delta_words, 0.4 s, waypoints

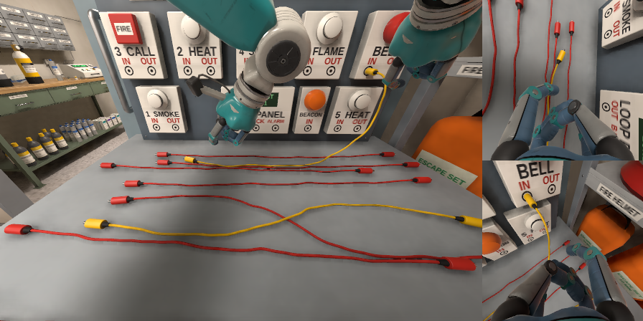R 314 23 335, 55 60 58, 34 47 -81, 0, tips 0 23 79, 17 0 124, 0 -6 96, -17 0 123. L -47 153 348, -47 79 40, -65 -61 45, 0, tips 0 -23 79, 16 0 124, 0 6 96, -17 0 123. Base. Head 0 32. Camera 244, 0 53 85, 100 0 0

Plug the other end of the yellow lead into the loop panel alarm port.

R right 0t500500505i501500499m500494491r500500500 L left 43 down 38 away 11 tipnear 1 ccw 8 tipleft 2t500500506i499500500m500506490r500500500 B500500500
